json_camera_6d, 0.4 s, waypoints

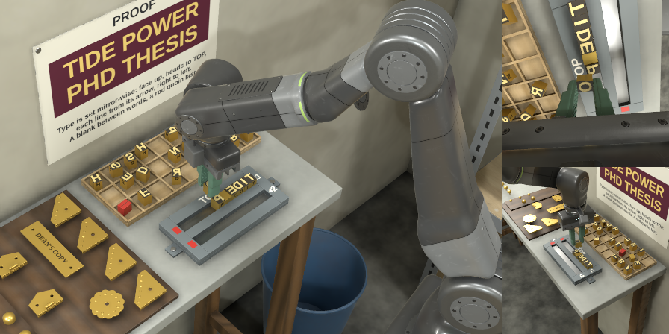R -74 31 1480, -8 69 72, 57 62 -54, 20. Camera 1149, 8 -70 -71
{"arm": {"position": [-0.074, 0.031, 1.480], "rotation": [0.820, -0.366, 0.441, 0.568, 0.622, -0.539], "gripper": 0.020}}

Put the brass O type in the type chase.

{"arm": {"position": [-0.073, 0.048, 1.471], "rotation": [0.709, -0.464, 0.531, 0.701, 0.545, -0.460], "gripper": 0.000}}
